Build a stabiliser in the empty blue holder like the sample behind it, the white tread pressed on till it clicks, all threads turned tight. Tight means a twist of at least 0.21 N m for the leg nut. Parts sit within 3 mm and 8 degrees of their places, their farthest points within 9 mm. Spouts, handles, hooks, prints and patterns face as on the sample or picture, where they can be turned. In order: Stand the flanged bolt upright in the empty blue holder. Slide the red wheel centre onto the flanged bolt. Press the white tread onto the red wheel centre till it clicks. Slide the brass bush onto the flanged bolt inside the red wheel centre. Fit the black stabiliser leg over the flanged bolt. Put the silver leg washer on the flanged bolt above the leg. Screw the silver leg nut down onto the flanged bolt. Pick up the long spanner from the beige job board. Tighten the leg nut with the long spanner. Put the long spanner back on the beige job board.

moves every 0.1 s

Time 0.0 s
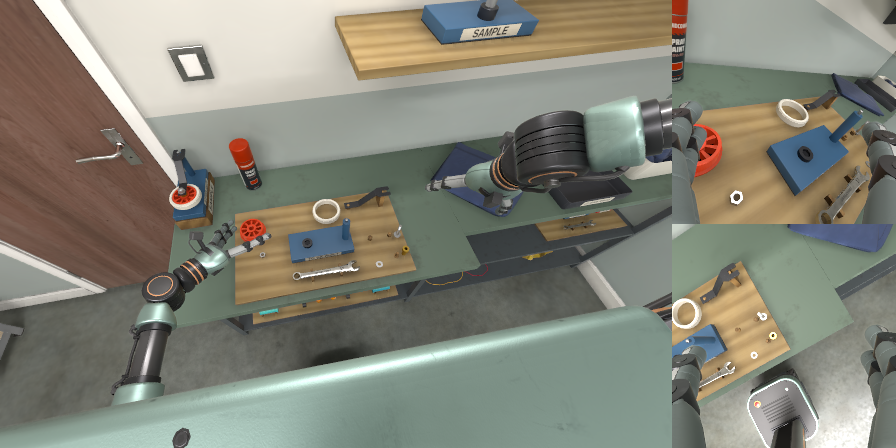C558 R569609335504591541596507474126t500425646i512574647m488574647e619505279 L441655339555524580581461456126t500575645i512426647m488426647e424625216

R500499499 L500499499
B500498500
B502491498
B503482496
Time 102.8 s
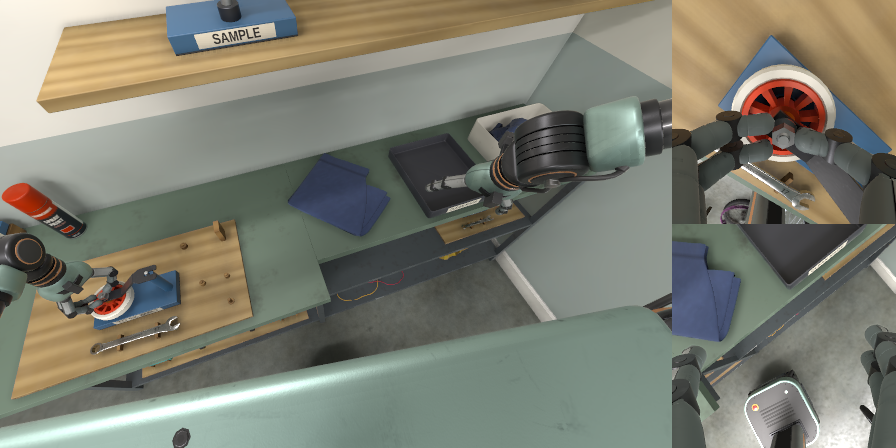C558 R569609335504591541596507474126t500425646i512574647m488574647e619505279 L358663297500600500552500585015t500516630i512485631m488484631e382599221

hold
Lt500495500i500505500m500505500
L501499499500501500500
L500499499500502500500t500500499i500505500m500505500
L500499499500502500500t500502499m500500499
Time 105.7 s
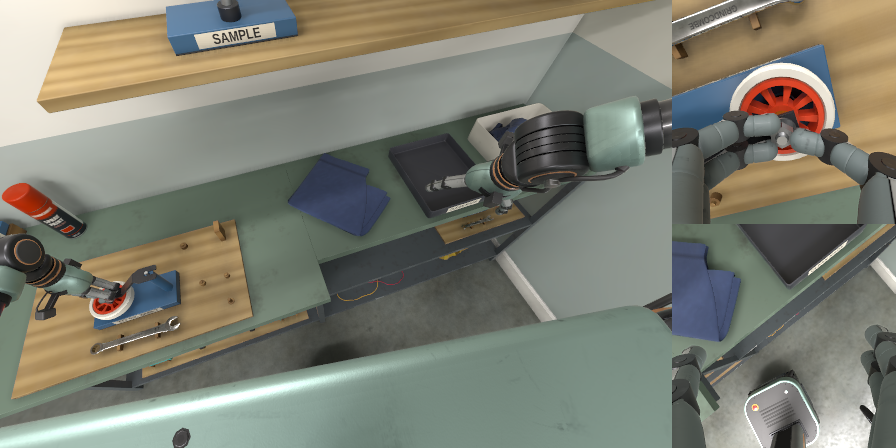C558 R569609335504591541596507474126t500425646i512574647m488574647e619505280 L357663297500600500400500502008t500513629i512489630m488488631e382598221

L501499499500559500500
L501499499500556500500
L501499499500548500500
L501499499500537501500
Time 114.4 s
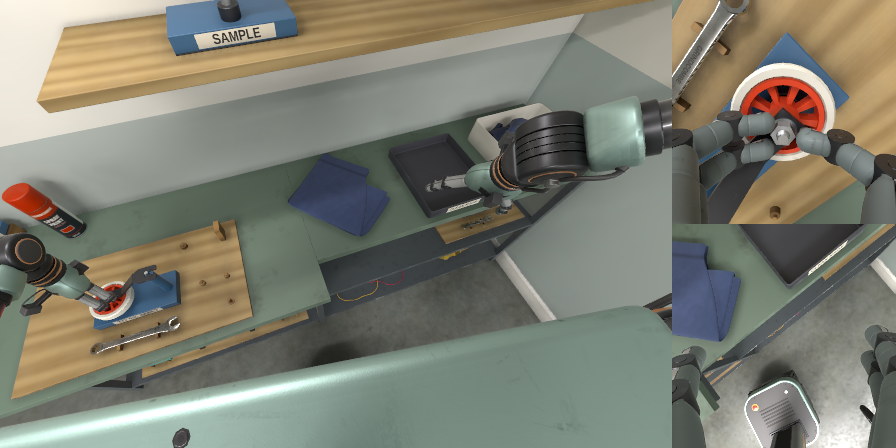C558 R569609335504591541596507474126t500425646i512574647m488574647e619505279 L358663297500600500413500550016t500518630i512485631m488485632e382599221

L500499498501446500500m500499499
L501499498501446500500
L501499499500444500500
L500499499500446499500
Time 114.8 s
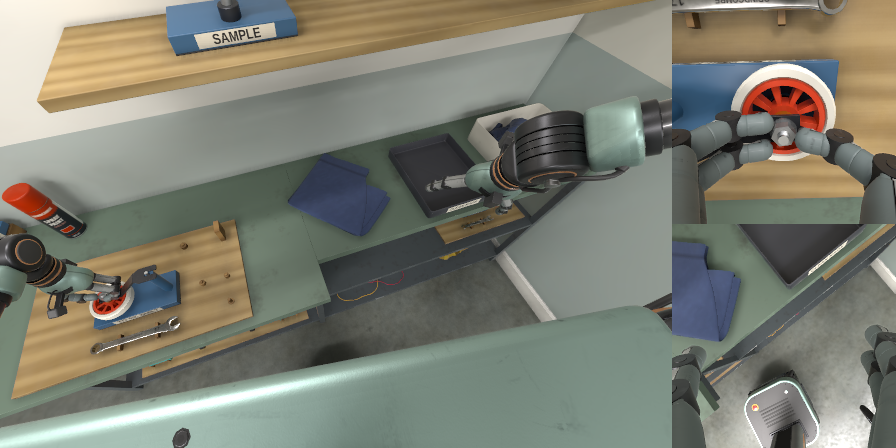C558 R569609335504591541596507474126t500425646i512574647m488574647e619505280 L358663297500600500407500463016t500517630i512484631m488484631e382598221

L500500499500446499500i500500499
L500500499500454500500
L501500499500464500500
L501500499500480500500
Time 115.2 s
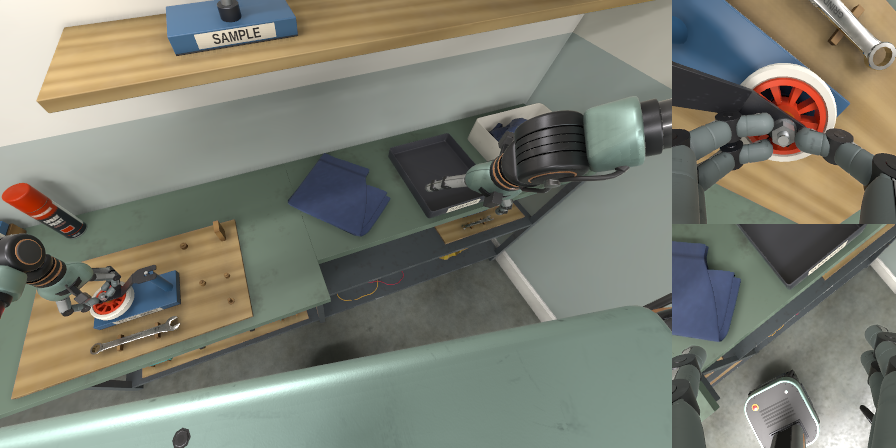C558 R569609335504591541596507474126t500425646i512574647m488574647e619505279 L358664297500600500445500417016t500517630i512484630m488484631e382599221

hold
hold
hold
Lt500495500i500505500m500505500
L501499499501501500500
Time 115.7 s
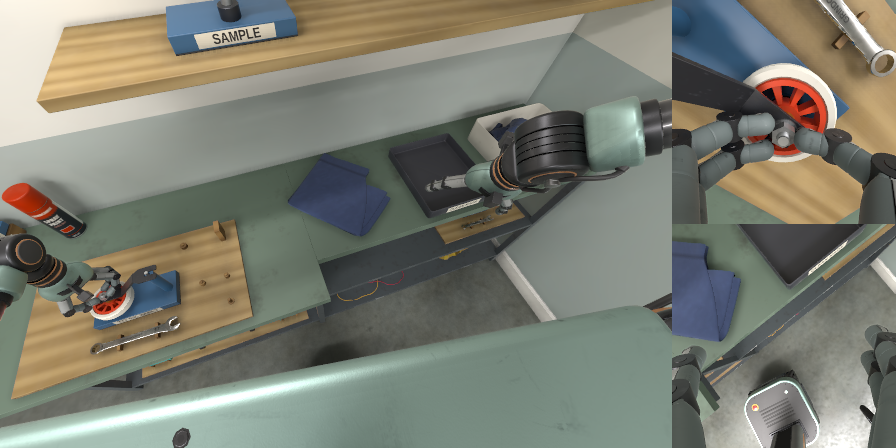C558 R569609335504591541596507474126t500425646i512574647m488574647e619505279 L358664297500600500447500415012t500515630i512486630m488486631e382599221

L501499499501502500500t500498500i500505500m500505500
L500499499500502500500t500502500i500505500m500501500
L500499499500502500500t500499499i500501500m500502499
L500499499500504500500t500495497i500501499m500503498
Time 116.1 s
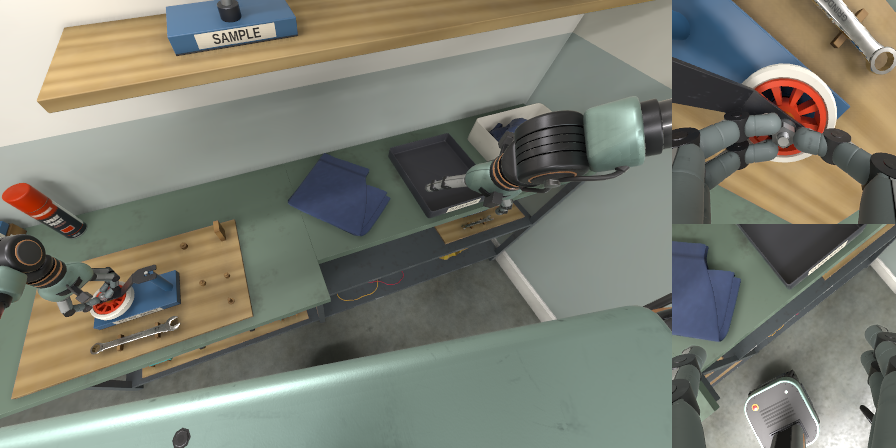C558 R569609335504591541596507474126t500425646i512574647m488574647e619505279 L358664297500600500444500417009t500515630i512489631m488489631e382599221

L500499499500514501500t500494497i500501498
L500499499500526501500
L501499500500539500500i500504498m500504498
L501499500500548500500
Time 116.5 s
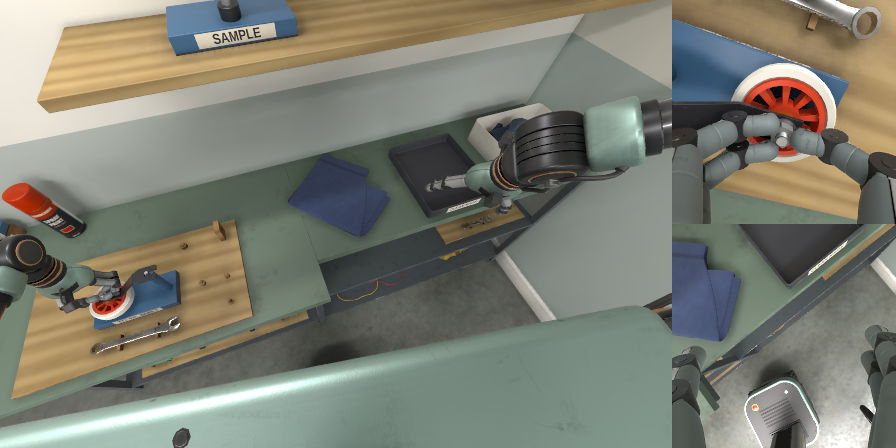C558 R569609335504591541596507474126t500425646i512574647m488574647e619505280 L358664297500600500419500441008t500513629i512489630m488489631e382599221

L500499500500552500500
L500499499500552500500t500495498
L501499499500552500500m500505498
L501499499500551501500t500494497i500505497
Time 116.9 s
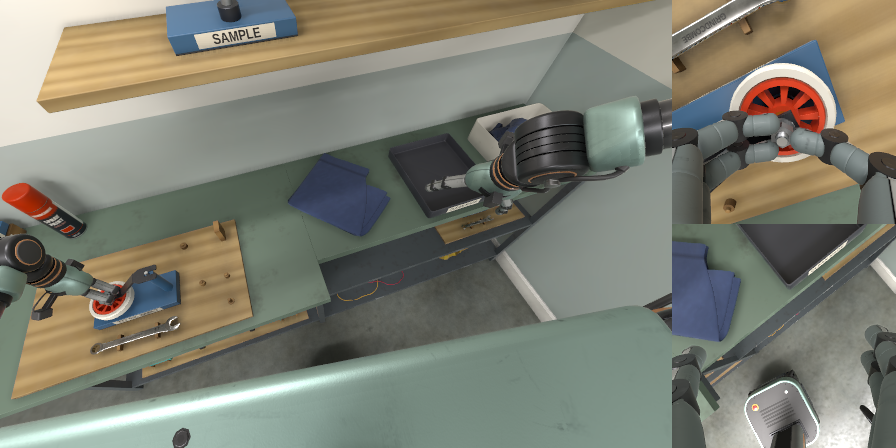C558 R569609335504591541596507474126t500425646i512574647m488574647e619505279 L358664297500600500403500523008t500513629i512489631m488489631e382599221

L501499499500544501500m500505497
L501499499500535500500
L501499499500519500500
hold
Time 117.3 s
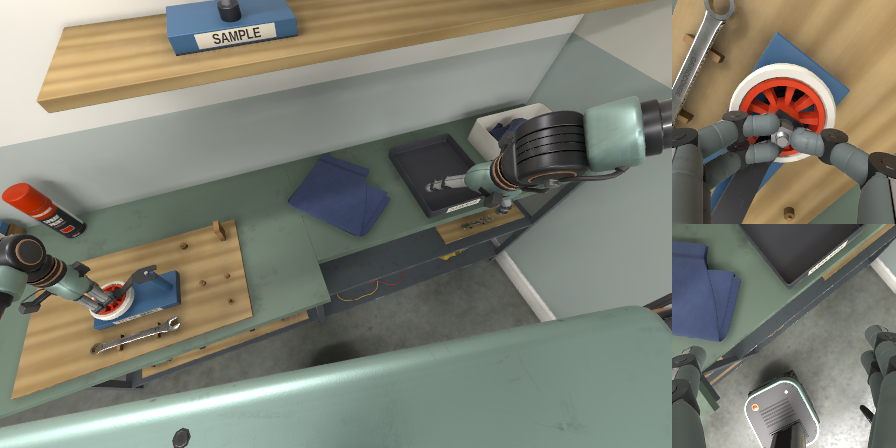C558 R569609335504591541596507474126t500425646i512574647m488574647e619505279 L358664297500600500420500561008t500513629i512489630m488489631e382599221

hold
L501499499500500500500t500495498i500504498m500504498
Lt500498499i500501499m500501499
Lt500501500i500499500m500499500
Lt500502500i500498500m500498500
Lt500504500i500496500m500496500
Lt500504500i500495500m500495500
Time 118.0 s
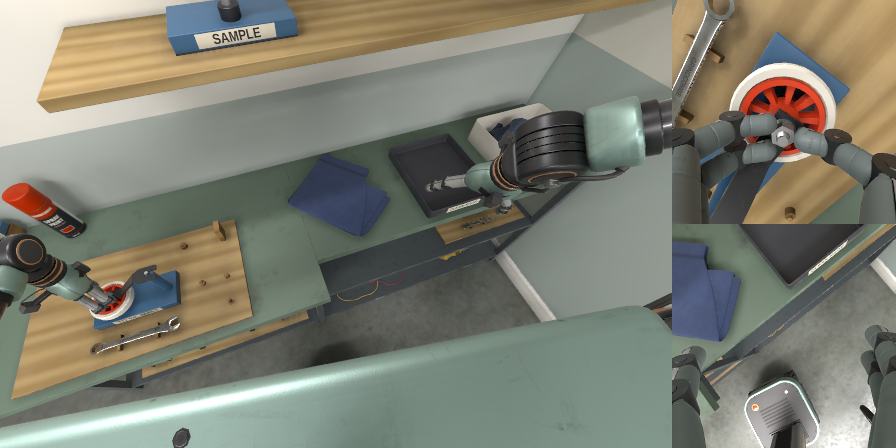C558 R569609335504591541596507474126t500425646i512574647m488574647e619505279 L358664297500600500421500561014t500517630i512486630m488486631e382599221

L500499499t500505500i500495500m500495500
Lt500502500
hold
hold
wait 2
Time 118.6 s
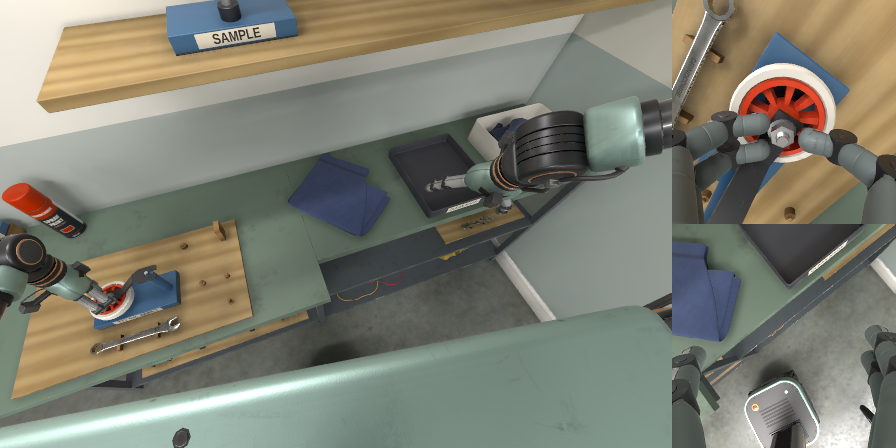C558 R569609335504591541596507474126t500425646i512574647m488574647e619505279 L358664297500600500421500561021t500519630i512482631m488482631e382599221

L501488498t500503500i500497500m500497500
L503477496500502500500
L511471487500509500500t500502500
L521474476500517500500
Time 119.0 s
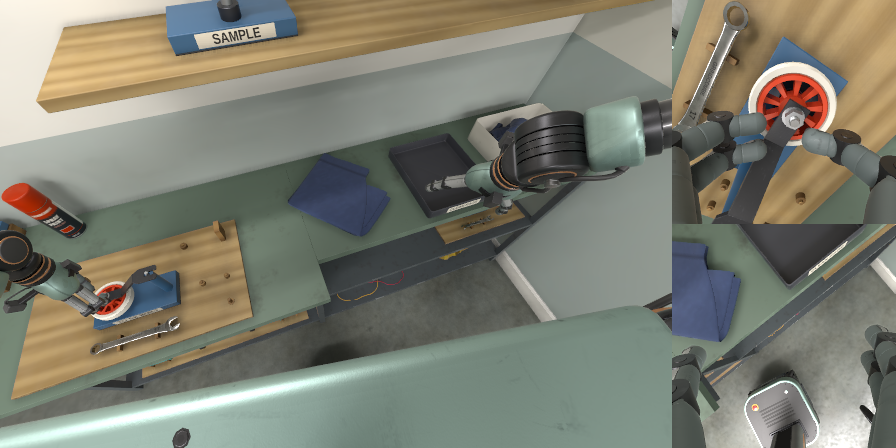C558 R569609335504591541596507474126t500425646i512574647m488574647e620505279 L361655294500600500426500567026t500522629i512479631m488479631e377593217

L529491467500522500500
L534509463500525500500
L531525468500525499500
L525534474500524499500
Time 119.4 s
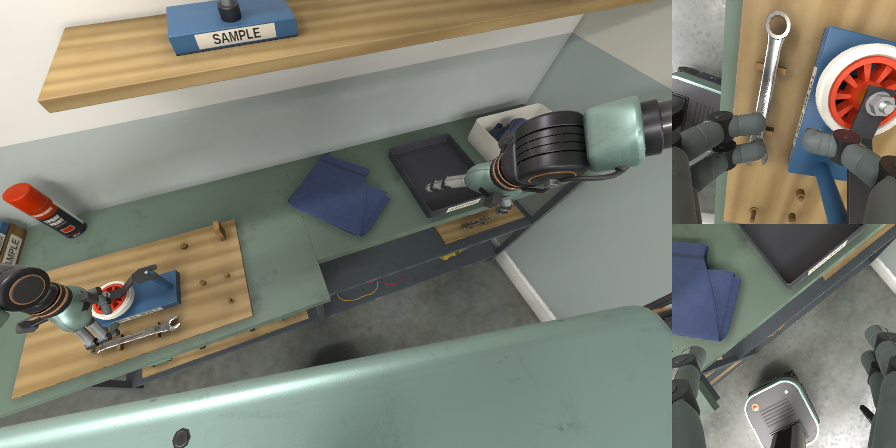C558 R569609335504591541596507474126t500425646i512574647m488574647e619505280 L373661281499600500455499589026t500522629i512479631m488479631e370577206

L516532484500516499500
L508523491500508500500
L503512496500503500500
L501504498
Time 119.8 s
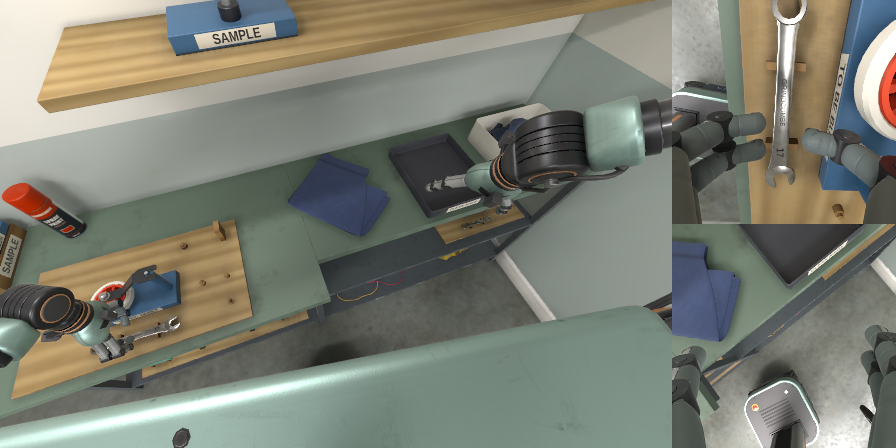C558 R569609335504591541596507474126t500425646i512574647m488574647e619505280 L377670277500600500466500594026t500522629i512479631m488479631e377586201

hold
hold
L500508499
L501518498
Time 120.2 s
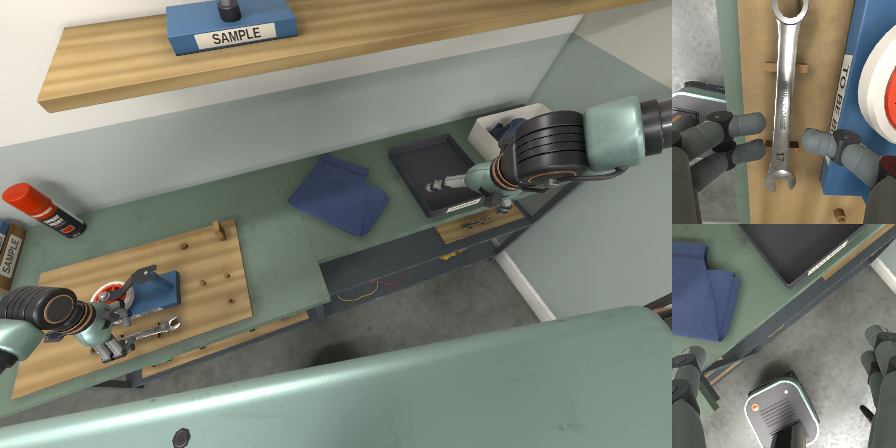C558 R569609335504591541596507474126t500425646i512574647m488574647e619505280 L377672277500600500465500594026t500522629i512479631m488479631e378588201

L502521498
L501518499
L500513499500499500500
L500508499
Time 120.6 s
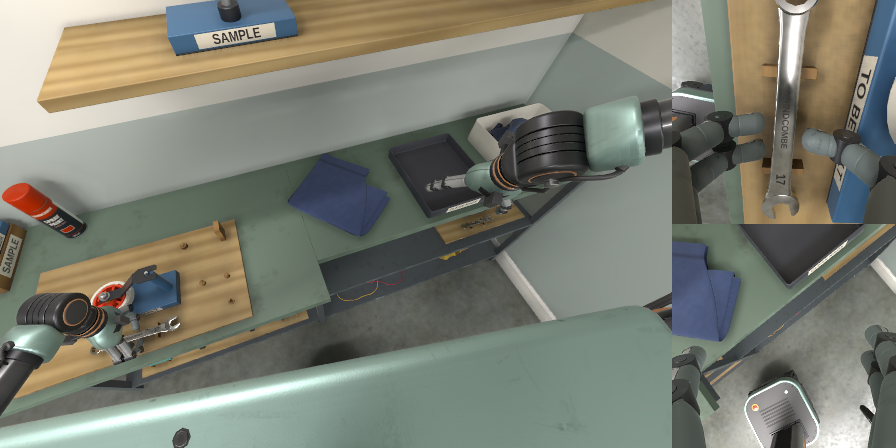C558 R569609335504591541596507474126t500425646i512574647m488574647e619505280 L377680277500600500465500593026t500522629i512479631m488479631e384597201

hold
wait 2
Lt500494500i500505500m500505500
hold
Lt500495500i500505500m500505500
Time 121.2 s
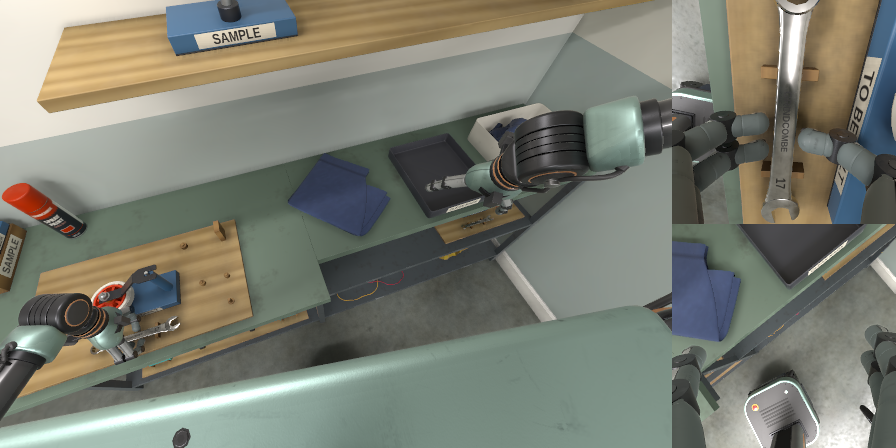C558 R569609335504591541596507474126t500425646i512574647m488574647e619505280 L377680277500600500465500593021t500519630i512481631m488481631e385598201

Lt500497500i500505500m500505500
Lt500498500i500505500m500505500
Lt500502500i500505500m500500499
Lt500501499i500501499m500501499
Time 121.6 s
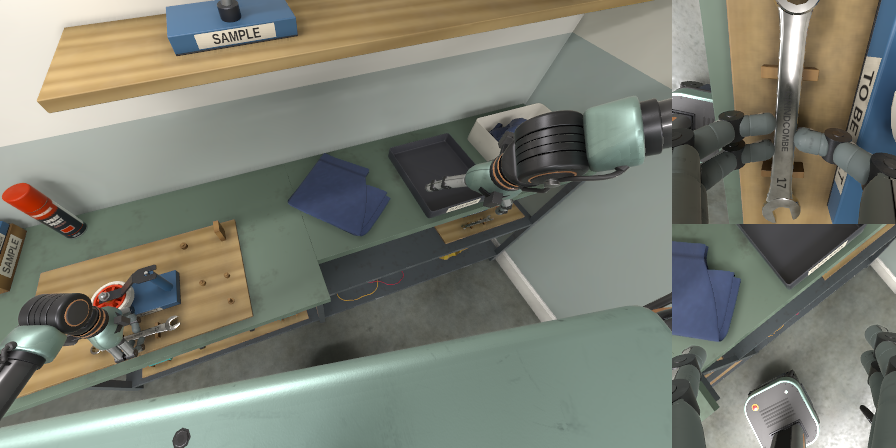C558 R569609335504591541596507474126t500425646i512574647m488574647e619505280 L377680277500600500465500594013t500516630i512486631m488486631e385598201

Lt500498498i500501498m500502498
Lt500495497i500502498m500504498
Lt500497498i500501499m500502499
Lm500503500
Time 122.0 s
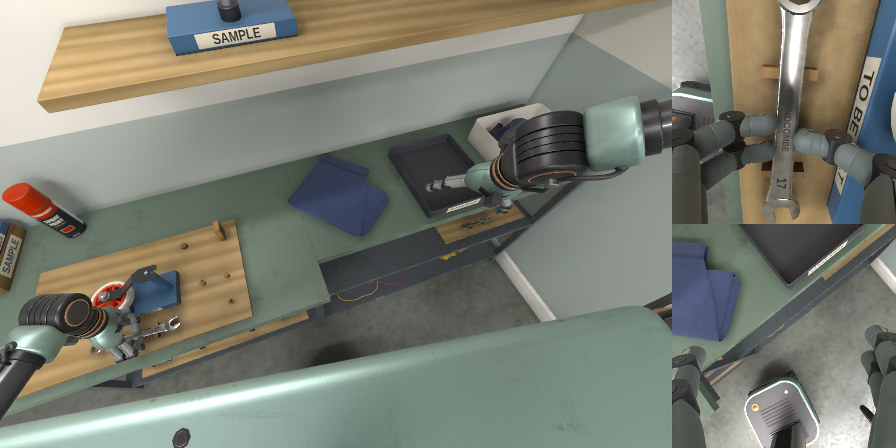C558 R569609335504591541596507474126t500425646i512574647m488574647e619505280 L377680277500600500465500593012t500516628i512487630m488486630e385598201

Lt500498500
Lm500503499
Li500502500
hold
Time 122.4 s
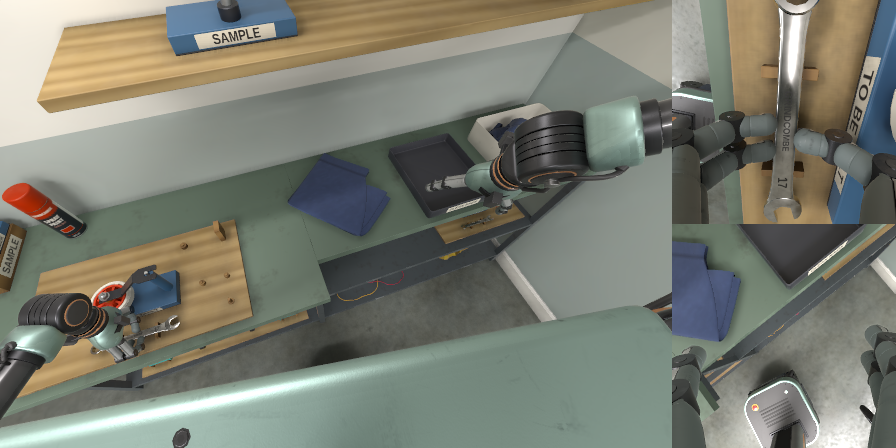C558 R569609335504591541596507474126t500425646i512574647m488574647e619505280 L377680277500600500465500594012t500516629i512487630m488487631e385598201

hold
L500499499
hold
L500499499
L500498499
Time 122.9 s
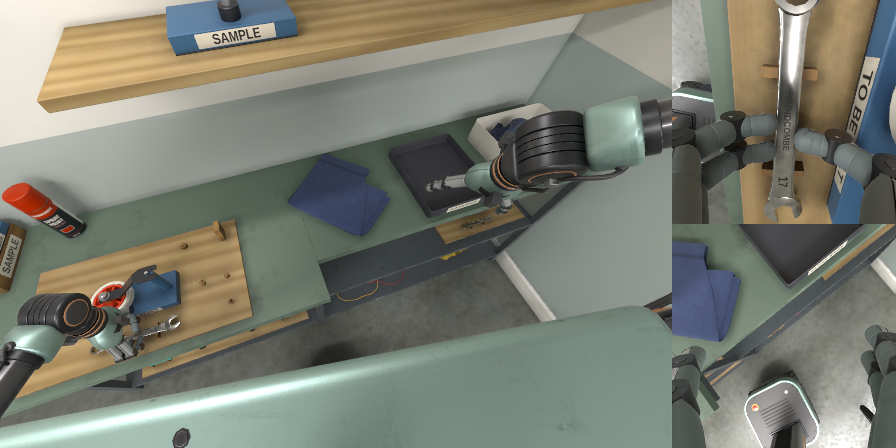C558 R569609335504591541596507474126t500425646i512574647m488574647e619505280 L377680277500600500465500593012t500516629i512488630m488487630e385598201

hold
Lt500496499m500503499
Lt500496498i500502499m500504499
Lt500495498i500503499
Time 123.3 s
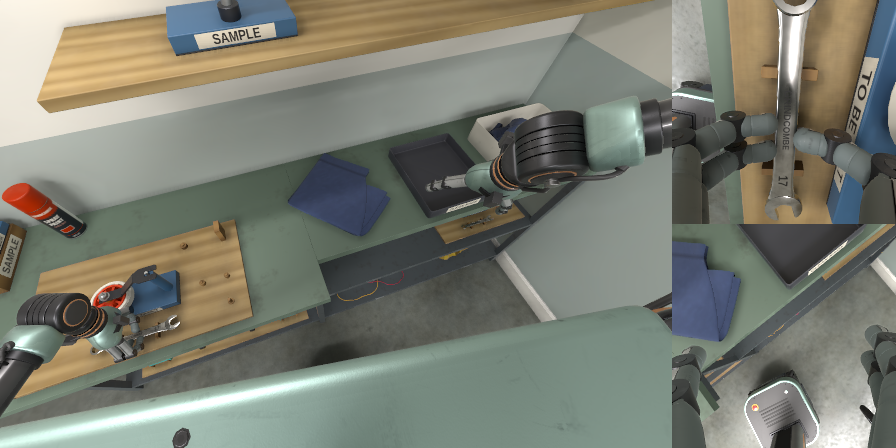C558 R569609335504591541596507474126t500425646i512574647m488574647e619505280 L377679277500600500465500593011t500516630i512488630m488487630e385597201

Li500504498m500505498
L501498499t500494497
L501497499
L500495499
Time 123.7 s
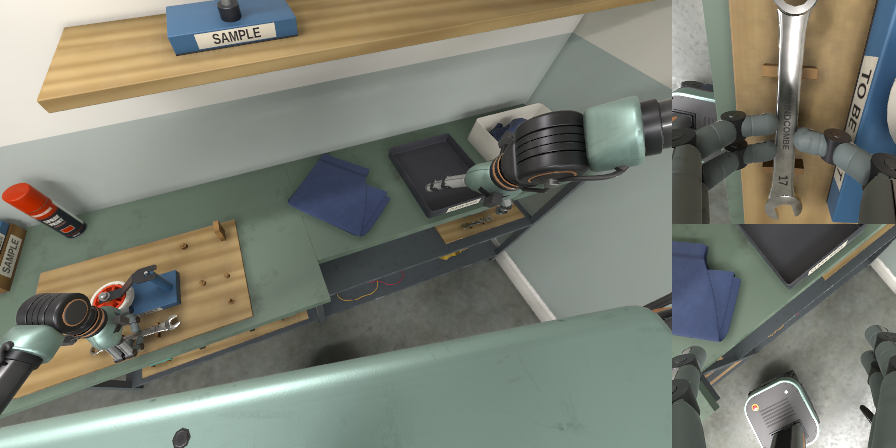C558 R569609335504591541596507474126t500425646i512574647m488574647e619505280 L377679277500600500465500594011t500516630i512488631m488487631e384597201

L500494499
L501491499
L501487500
L500478500
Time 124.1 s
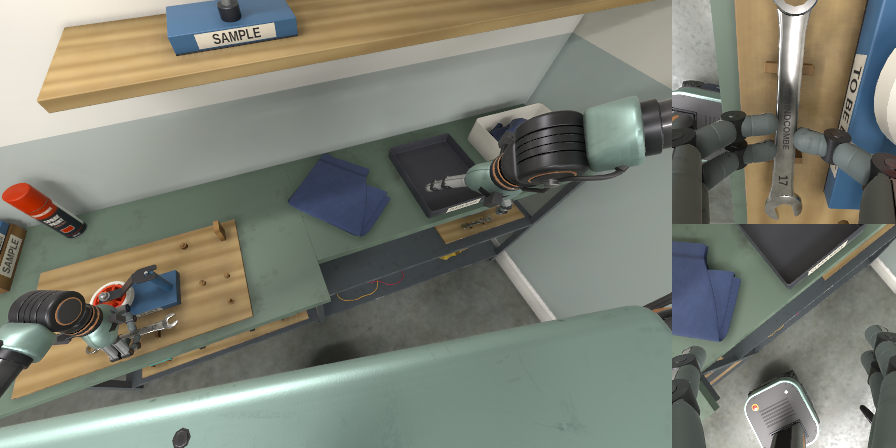C558 R569609335504591541596507474126t500425646i512574647m488574647e619505280 L377674277500600500464500593011t500516630i512488631m488487631e382594201

L500469499
L510465501
L524462504
L534471507
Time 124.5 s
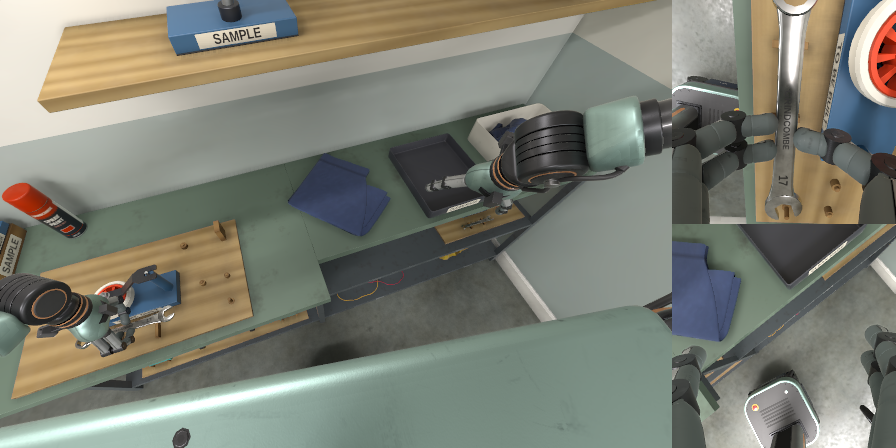C558 R569609335504591541596507474126t500425646i512574647m488574647e620505280 L383660278500600500465500594011t500516630i512488631m488487631e372579203

L540486508
L543497509
L541507509
L537515508
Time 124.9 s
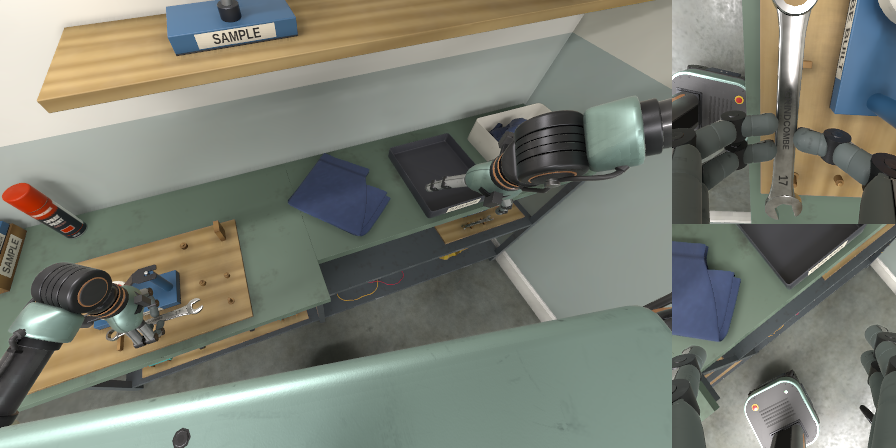C558 R569609335504591541596507474126t500425646i512574647m488574647e619505280 L401661283500600500464500593011t500516630i512488631m488487631e388601203

L536521508
L535528508
L534534507
L526531505
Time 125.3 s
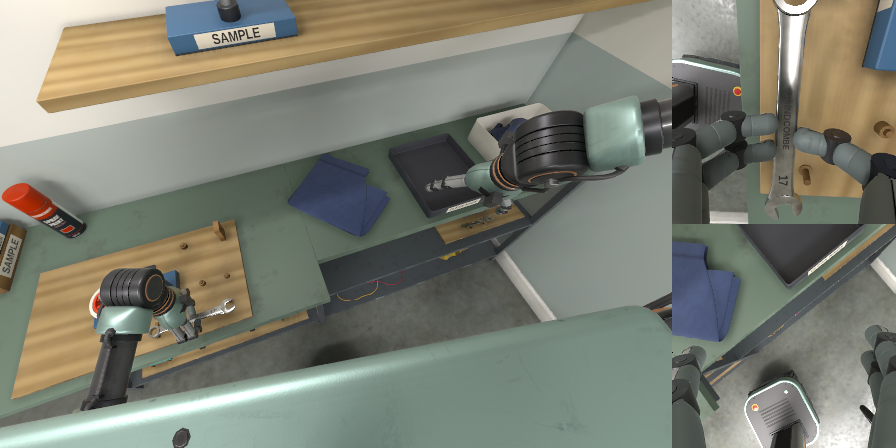C558 R569609335504591541596507474126t500425646i512574647m488574647e619505280 L415674286500600500465501594011t500516630i512488631m488487631e417621207

L516526503
L506517500
L501511499
L499509499
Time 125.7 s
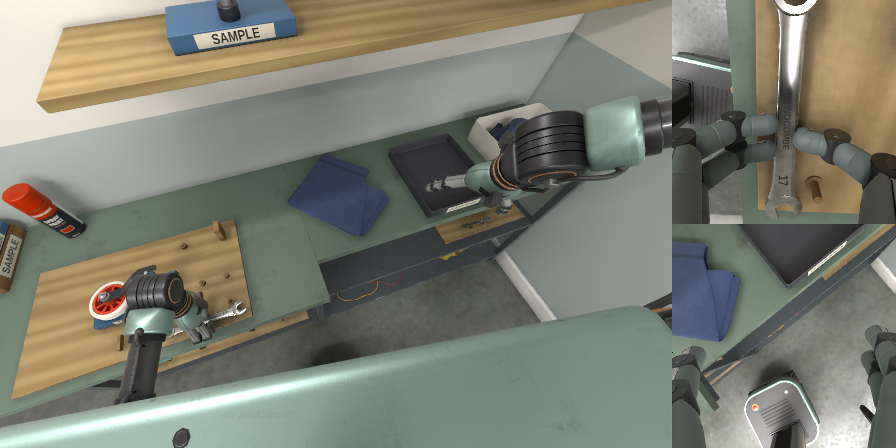C558 R569609335504591541596507474126t500425646i512574647m488574647e619505280 L418681287500600500465500594011t500516630i512488631m488487631e427624208

L499507499
L500503499
hold
hold
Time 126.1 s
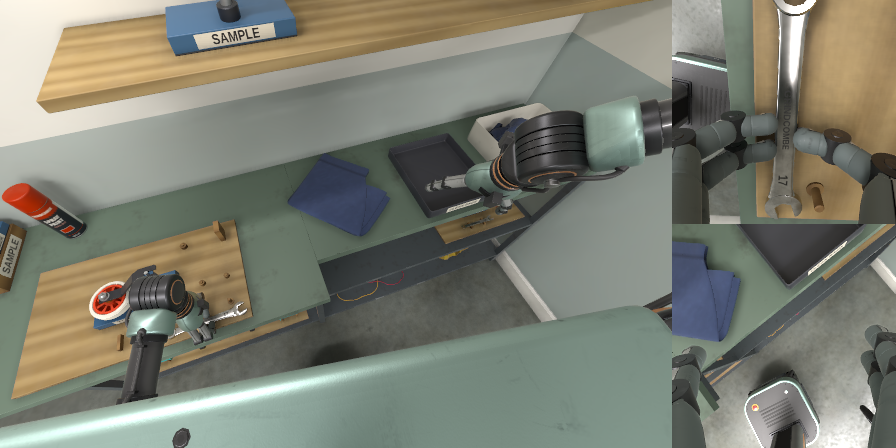C558 R569609335504591541596507474126t500425646i512574647m488574647e619505280 L417682287500600500465500594011t500516630i512487631m488487631e427624208

hold
L500501499t500496498i500503499m500504498
Lt500499500i500501500m500501500
Lt500501500i500499500m500499500
Lt500503500i500497500m500497500
Lt500504500i500496500m500496500
Lt500505500i500494500m500494500
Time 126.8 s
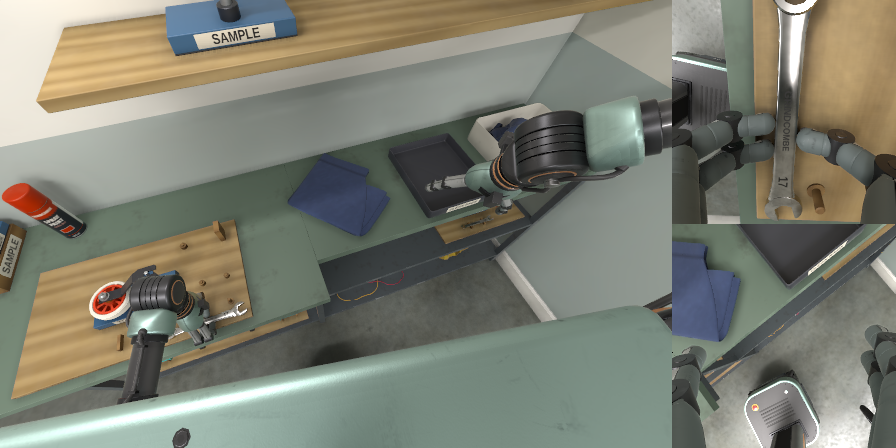C558 R569609335504591541596507474126t500425646i512574647m488574647e619505280 L418683287500600500465500594017t500519630i512485631m488484631e427624208

Lt500505500i500494500m500494500
Lt500503500
hold
hold
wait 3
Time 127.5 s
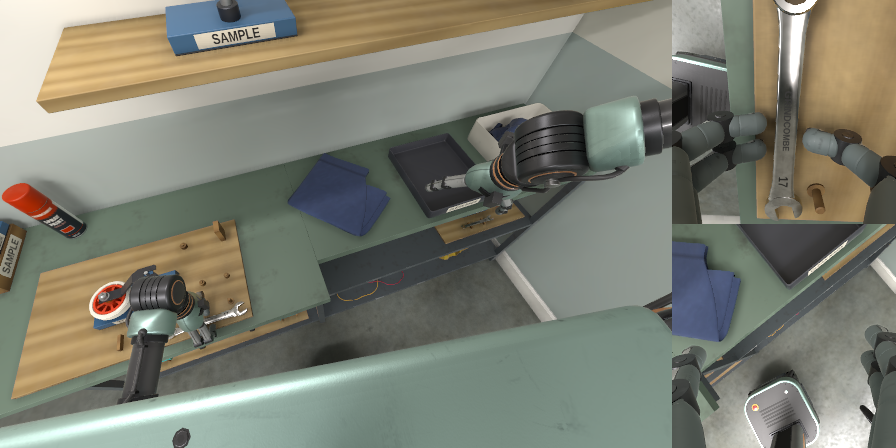C558 R569609335504591541596507474126t500425646i512574647m488574647e619505280 L418683287500600500465500594026t500523630i512479631m488479631e427624208

L499498499
L499494500
L500492500500498500500
L500497500
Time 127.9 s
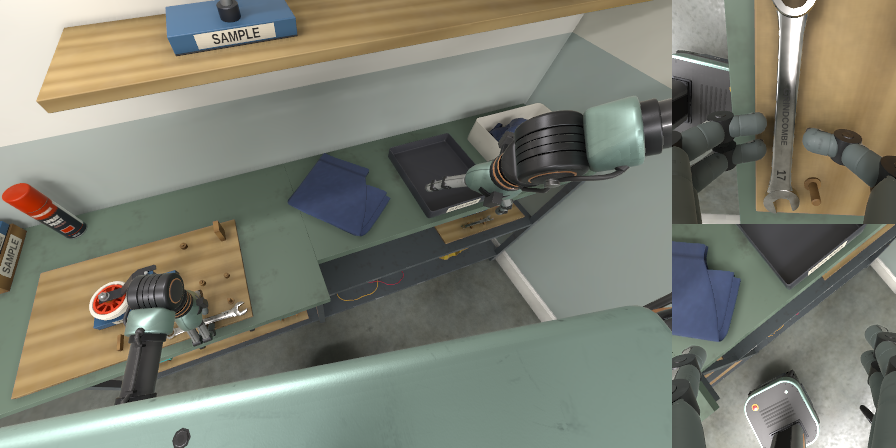C558 R569609335504591541596507474126t500425646i512574647m488574647e619505280 L418681287500600500464500593026t500523630i512479631m488479631e427624208

L500504499
L499507499
L499506499
hold
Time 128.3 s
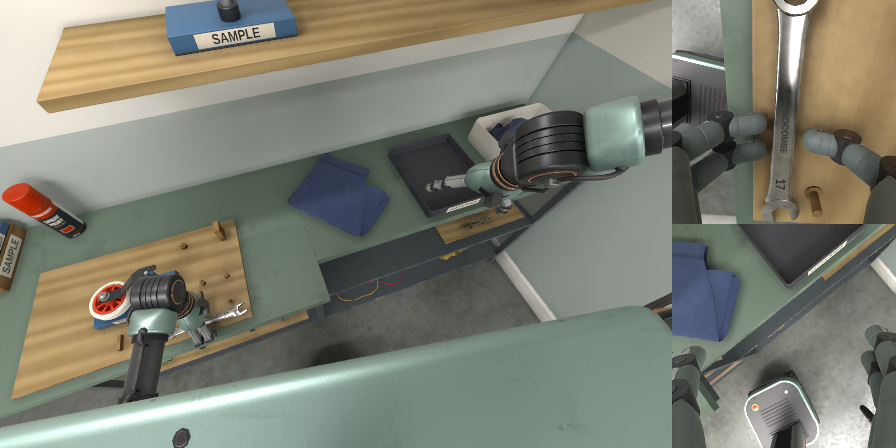C558 R569609335504591541596507474126t500425646i512574647m488574647e619505280 L417683287500600500463500593026t500523630i512479631m488479631e427624208

hold
Lt500494500i500504500m500504500
Li500505500m500505500
Lt500494500i500505500m500505500
Li500505500m500505500
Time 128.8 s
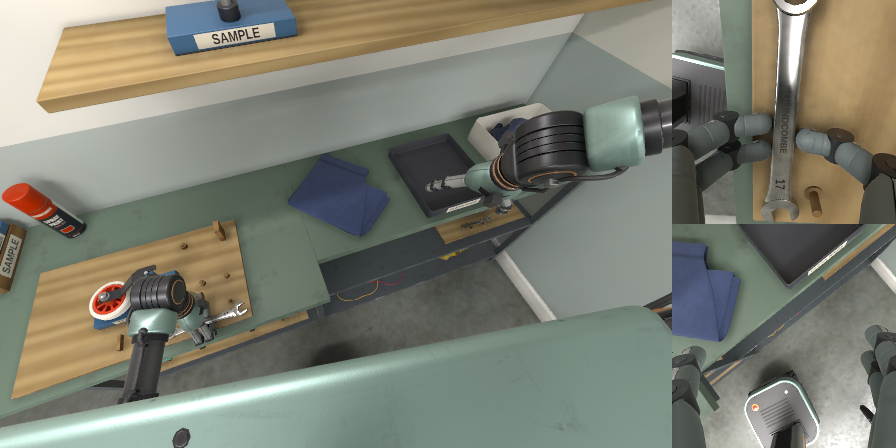C558 R569609335504591541596507474126t500425646i512574647m488574647e619505280 L417683287500600500463500593017t500517630i512484631m488483631e427624208

Lt500498500i500505500m500505500
L500500499t500502500i500501500m500501500
Lt500500499i500501499m500501499
Lt500497497i500502498m500502498
Lt500495497m500503498
Lt500496498
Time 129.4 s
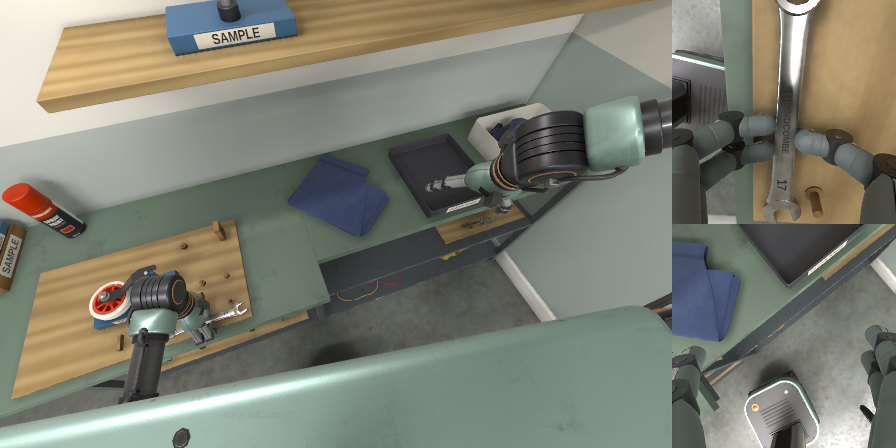C558 R569609335504591541596507474126t500425646i512574647m488574647e619505280 L417683287500600500463500593013t500516628i512486630m488486630e427624208

Lt500496499i500503499m500504499
Li500504499
hold
L500499499t500495498
hold
L500499499
Lt500498499i500503499m500503499
L499498499
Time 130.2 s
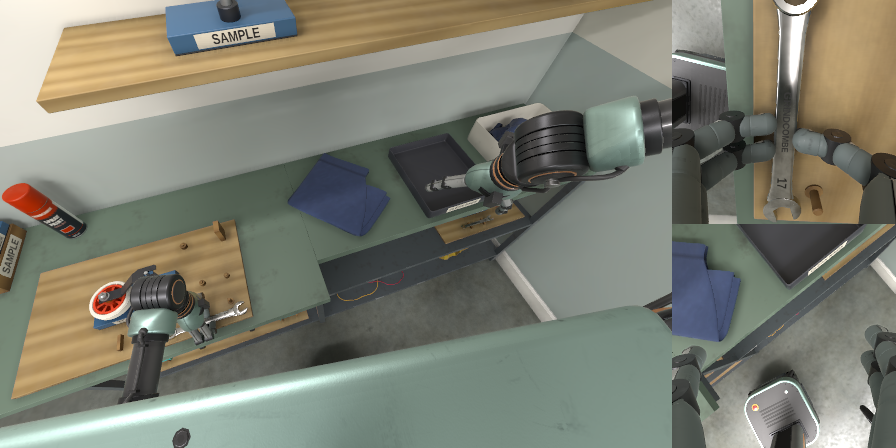C558 R569609335504591541596507474126t500425646i512574647m488574647e619505280 L417683287500600500463500593012t500515629i512487630m488486630e427624208

hold
hold
hold
hold
L500498499
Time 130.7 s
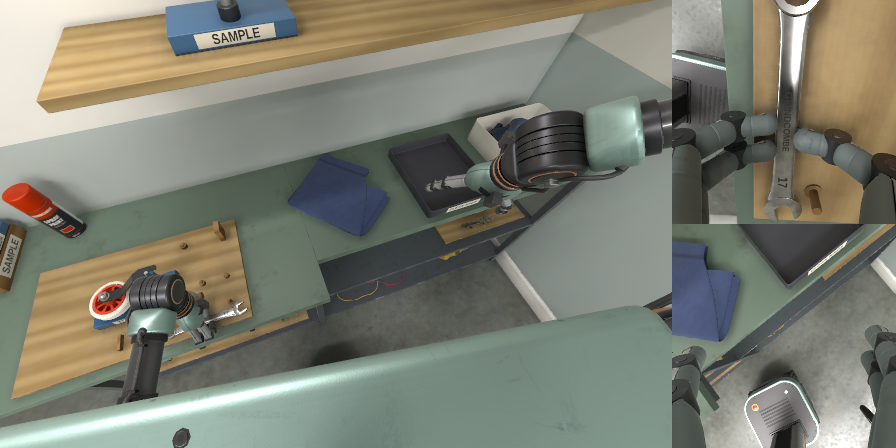C558 R569609335504591541596507474126t500425646i512574647m488574647e619505280 L417683287500600500463500593012t500516629i512488630m488487630e427624208

L500496499
L500494499
L500491499t500496498
L500484499500498500500t500495498i500503499m500503499
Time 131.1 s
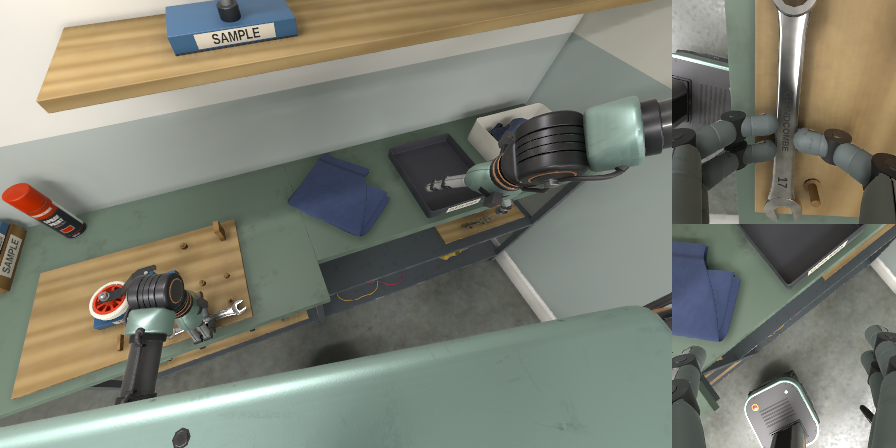C558 R569609335504591541596507474126t500425646i512574647m488574647e619505280 L417681287500600500463500593011t500516629i512488630m488487630e427624208

L499476500500493500500
L496469502500483500500t500495498i500505498m500505498
L494465503500474500500
L492468504500468499500
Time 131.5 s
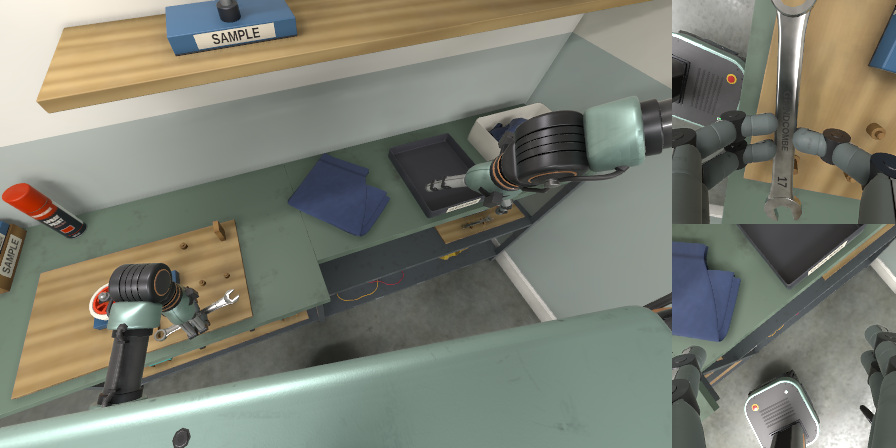C558 R569609335504591541596507474126t500425646i512574647m488574647e619505280 L416668288500600500443500582011t500515630i512488631m488487631e421623210

L492472505500465499500
L491476504499464499500
L491477505499464499500
L489477505500463499500
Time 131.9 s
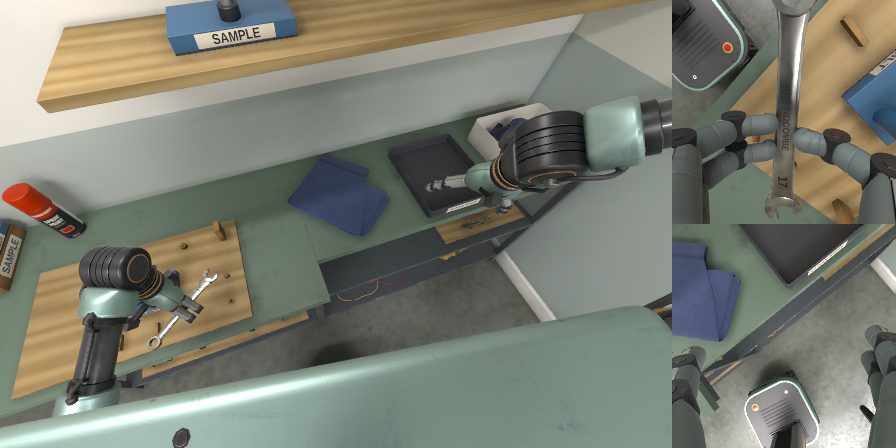C558 R569609335504591541596507474126t500425646i512574647m488574647e619505280 L412658290501600499409501541011t500515630i512488631m488487631e411620214

L488478506500464499500
L487479506500464499500
L486479506500463499500
L485480507500463499500
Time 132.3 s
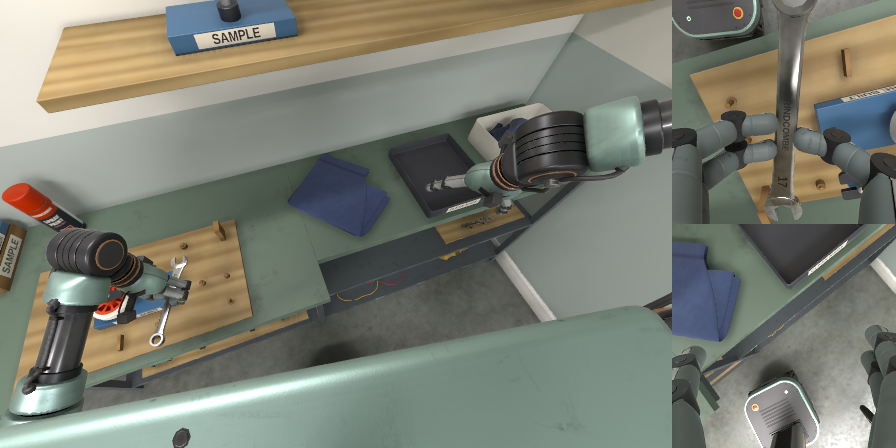C558 R569609335504591541596507474126t500425646i512574647m488574647e619505280 L407649293502600500401502489011t500515630i512488631m488487631e400614217

L484481507500463499500
L483483507501464499500
L482484506501464499500
L481485506500464499500
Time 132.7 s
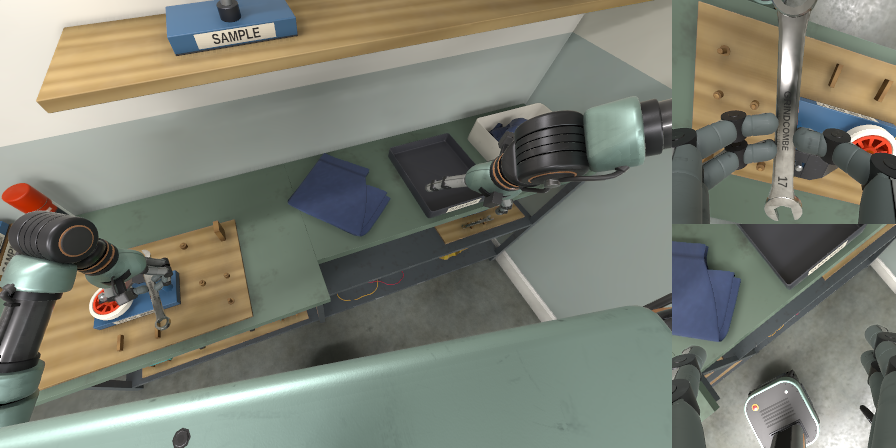C558 R569609335504591541596507474126t500425646i512574647m488574647e619505279 L400641297503600502421503439011t500515630i512488631m488487631e389606220

L480486507500464500500
L480487507501463500500
L480488506501464500500
L478489506501464500500
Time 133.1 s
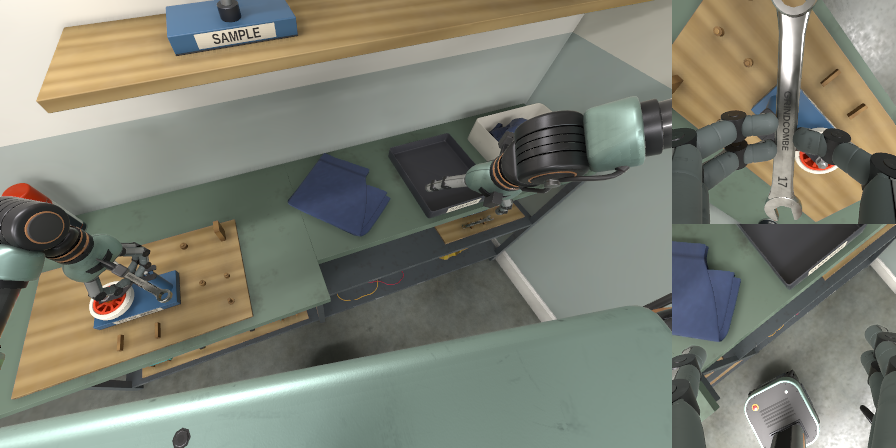C558 R569609335504591541596507474126t500425646i512574647m488574647e619505279 L391636300501600504463504407011t500515630i512488631m488487631e382599221

L477491506501464500500
L477493505501463500500
L477495505501464500500
L476496505501464500500
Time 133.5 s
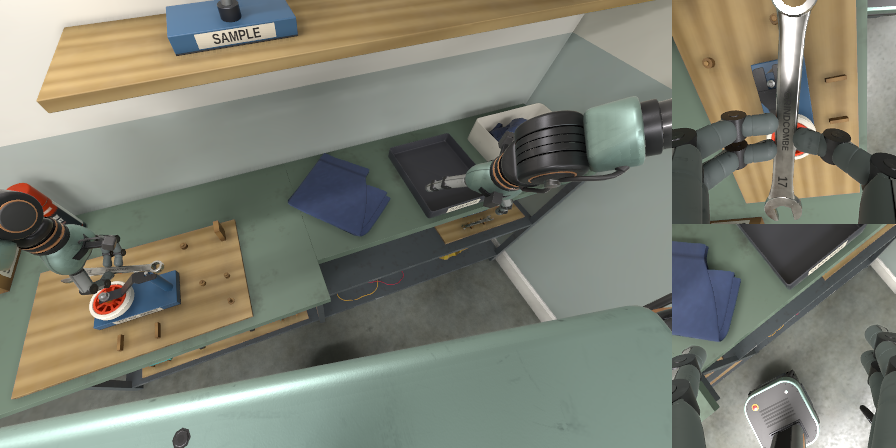C558 R569609335504591541596507474126t500425646i512574647m488574647e619505279 L381634303499600505516505401011t500515630i512488631m488487631e378594222

L476497504501463500500
L476499503501464501500
L476501503501464501500
L476502503501464501500
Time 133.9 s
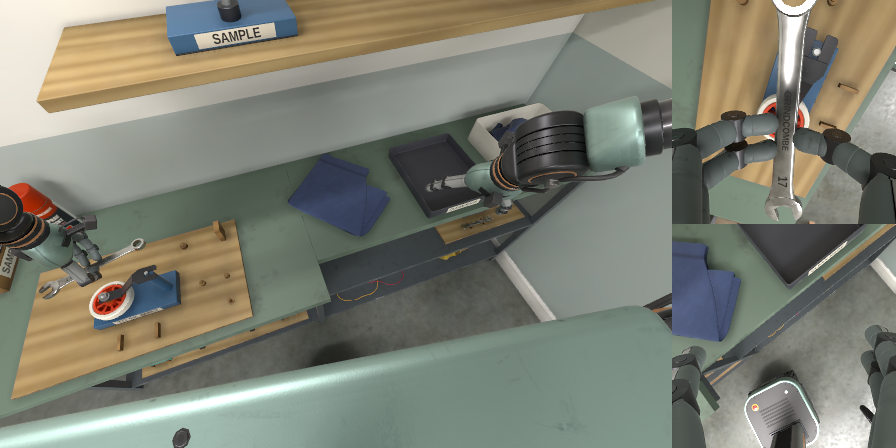C558 R569609335504591541596507474126t500425646i512574647m488574647e619505279 L370634305496600505565506424011t500515630i512488631m488487631e376591224

L476503502501464501500
L476505502501463500500
L477506501501464500500
L478507501500464501500
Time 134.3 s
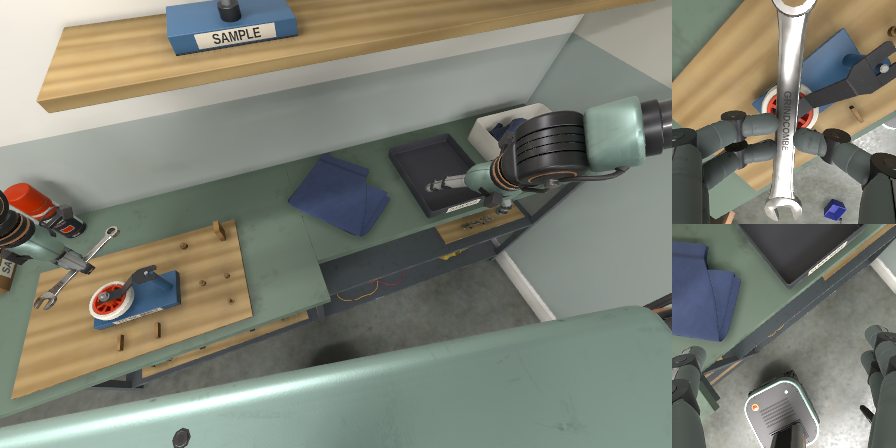C558 R569609335504591541596507474126t500425646i512574647m488574647e620505279 L360636306494600503595507468011t500515630i512488631m488487631e377592227

L477508500500463501500
L478509500500463501500
L479510499500464501500
L479511498500464501500
